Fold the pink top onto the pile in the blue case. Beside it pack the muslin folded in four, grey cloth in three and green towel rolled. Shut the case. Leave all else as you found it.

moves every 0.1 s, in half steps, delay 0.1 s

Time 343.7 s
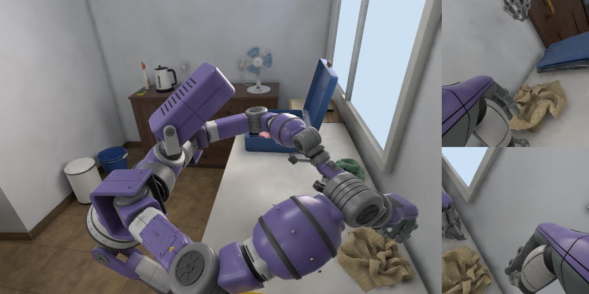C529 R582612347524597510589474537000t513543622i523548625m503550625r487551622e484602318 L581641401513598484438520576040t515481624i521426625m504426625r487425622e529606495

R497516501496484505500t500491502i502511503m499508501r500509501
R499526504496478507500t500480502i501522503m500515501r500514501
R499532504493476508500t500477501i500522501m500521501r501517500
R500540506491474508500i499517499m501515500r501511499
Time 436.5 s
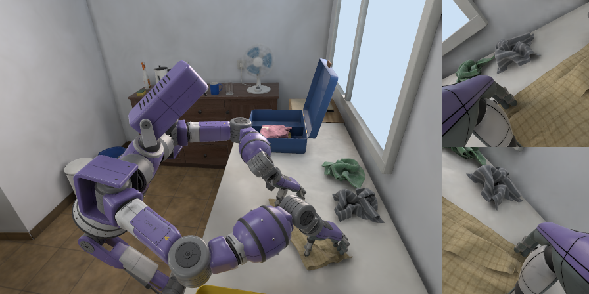C529 R564665379500600500598500521085t515498626i521597627m504599626r488596621e473625344 L551665429500600500402500479085t515502625i521404626m504400625r487404622e511619499

hold
Rt500499500
Lt500501499i500499500r500501500
Rt500499500i500503499
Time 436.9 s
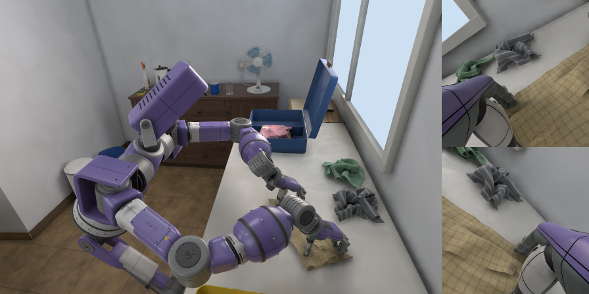C529 R564665379500600500598500521087t515496625i521597627m504599626r488596621e473625344 L551665429500600500402500479086t515503625i521403626m504401625r487406622e511619499

Rt500501500 Lt500502499
Rt500504501i500501500m500499500 Lt500501500
R501502498 L500502500r500501500
R501486498t500502500 L500488500
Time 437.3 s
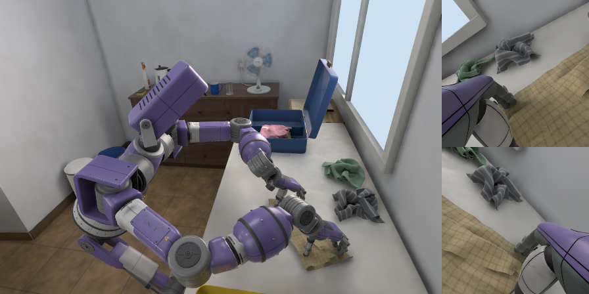C529 R564665379500600500598500521086t515497625i521597627m504599626r488596621e473625344 L551665429501600500402501479088t515505625i521402626m504401625r488406622e511619499

R500472500t500502500 L500472500
R500474500t500493498i500503499m500503500r500506500 L501474498t500503500i500496500m500498500r500491500
Lt500505499i500494499m500495500r500489500
Ri500503499 L500500500m500496500
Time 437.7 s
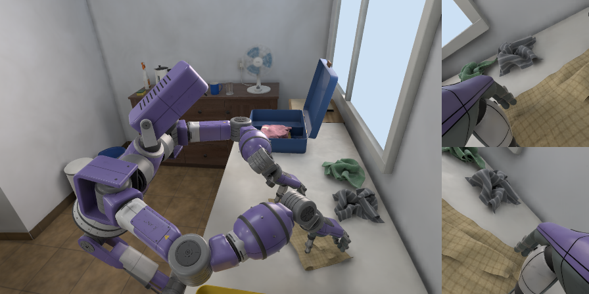C529 R564661379499600500598501521088t515496625i521598627m504600626r488599622e473623344 L551661429501600500402501479092t515507625i521399626m504399625r487401622e512617498

R500500500
hold
Rt500502501i500505499m500499500r500498500 Lt500498500m500501500
Rt500508500i500500499m500494500r500493500 L498500499t500492501i500503500m500506500r500506500
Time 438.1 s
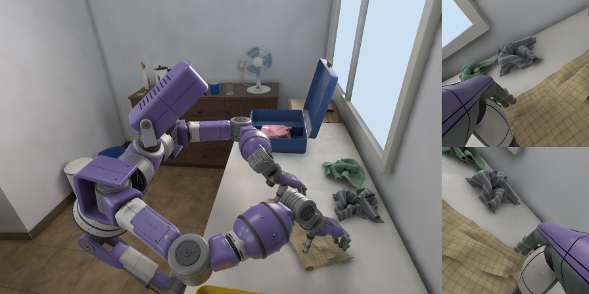C529 R564661379499600500598501521093t515493624i521599626m504601626r488601621e473623344 L551661429501600500402501479096t515509624i521400626m504397625r487396622e512617498

R499500502t500512500i500493499m500489500r500488500 Lt500487501i500508500m500512500r500511500
R496500505500498500500i500490500m500489500r500487500 L497500497t500488500i500506499m500512500r500511500
R496500507t500509500i500490500m500488500r500488500 L495500496t500490500i500504498m500512500r500511500
R496500505500498500500t500512500i500489500m500488500r500488500 L493500496500498500500t500490500i500506499m500512500r500511500
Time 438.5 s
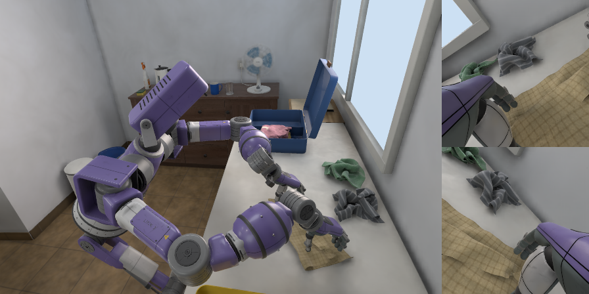C529 R564661380499600500597501522068t515505625i521590626m504588626r488586621e473624343 L550661429501600500402501479069t515494625i521408626m504411625r488409622e512617498

R496500505500498500500t500512500i500490500m500488500r500488500 L495500496t500489500i500510500m500512500r500511500
R496500505t500510500i500490500m500488500r500488500 L495500496t500490500i500511500m500512500r500511500
R496500507500498500500t500509500i500489500m500487500r500488500 L495498496t500491500i500511500m500512500r500512500
R496500507t500509500i500488500m500487500r500488500 L493498496t500491500i500512500m500512500r500512500
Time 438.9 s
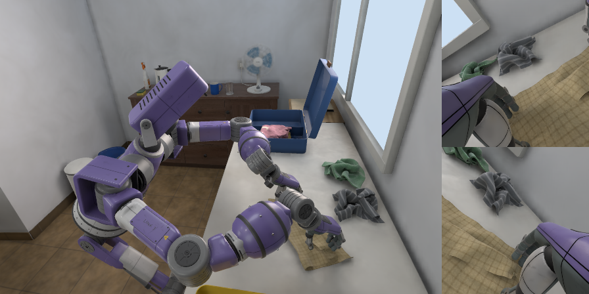C529 R563661381500600500597501524040t515519625i521576626m504572626r488570622e473624343 L549661428501600500403501478043t515482625i521421626m504427626r488424622e512617497

R496500505500498500500t500510500i500487500m500494500r500495500 L493498496t500490500i500512500m500512500r500513500
R496500505t500510500i500493500m500494500r500496500 L495500496t500489500i500513500m500506500r500506500
R496498505499498502500t500505500i500494500 L495500496500498500500t500495500i500506500m500504500r500506499
R496498507t500501499i500497499m500499499r500498500 L495500496t500495500i500506500
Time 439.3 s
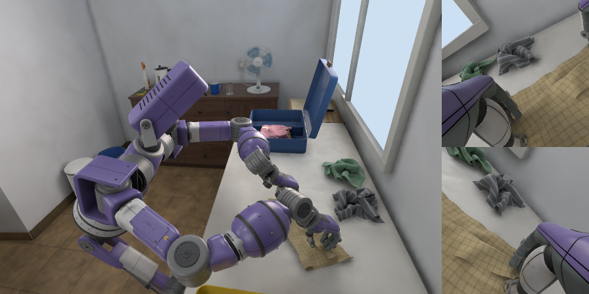C529 R562661382500600499597501525019t515530625i521565626m504563626r488563622e473624343 L548661427501600500403501478020t515471625i521435626m504437626r488435622e512617497

R496498507500498500500t500502500m500499500 L494500494t500495498i500504499m500503499
R496500507t500502500m500499500 L495500494t500498500i500502500m500501500
R496500505500498500500m500499500 L495500496
R496500505500496500500 L494498498499498502500t500501500
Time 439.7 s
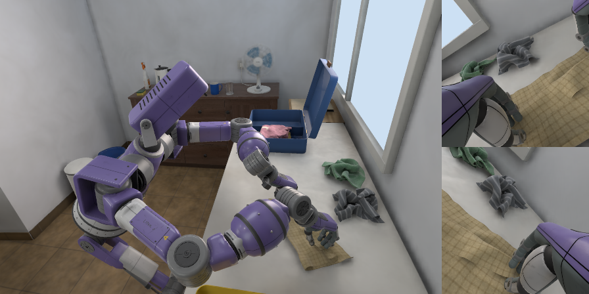C529 R561661384499600499597501526015t515532625i521562625m504561625r488562622e473624343 L546661426501600500403501477014t515468625i521438626m504439625r488438621e512617496

R496500507 L495498496
R496500505 L495500496
R496500505500498500500 L495500496
R496500507 L495500496
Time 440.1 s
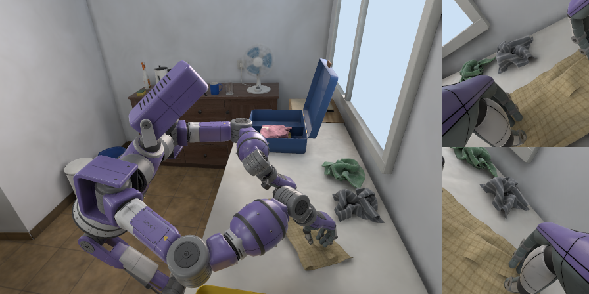C529 R560661385499600499596501528015t515532625i521562625m504561625r488562622e473624343 L545661426500600500403500476014t515468624i521438626m504439626r488438621e512617495

R496498507502498501500 L495498496
R496498505 L493498496
R496500505500498500500 L493498496500498500500
R496500505 L495500496
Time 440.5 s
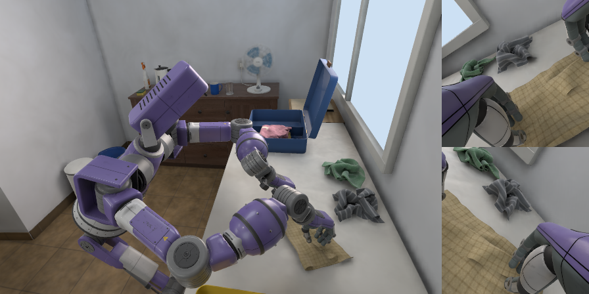C529 R559660386499600500596501529015t515532625i521562625m504561625r488562622e472624343 L544660425500600500403500475014t515468624i521438626m504439626r488438621e512617494

R496500505499498502500 L497500497
hold
hold
hold
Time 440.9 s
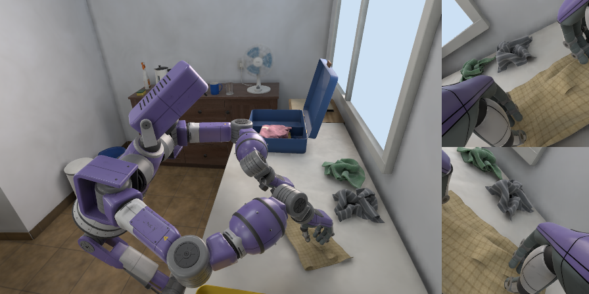C529 R559660387498600500595502530015t515532625i521562625m504561625r488562622e473624343 L543660424500600500403500475014t515468624i521438626m504439626r488438621e512617494

R500508500 L504508501
R503516499501500498500 L506518500
R503522499 L508522500
R503520499 L508522500
R500512500
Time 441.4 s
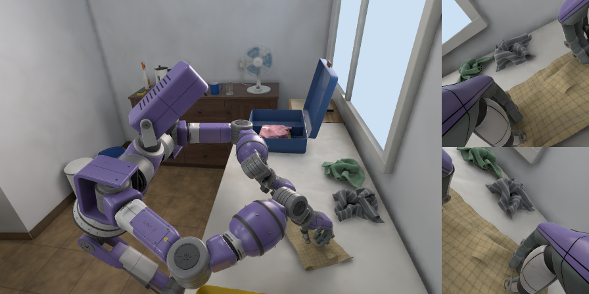C529 R559664387499600500595501530015t515532625i521562625m504561625r488562622e472626343 L545664424500600500403500475014t515468624i521438626m504439626r488438621e512619494

L501506503
hold
hold
R500502500
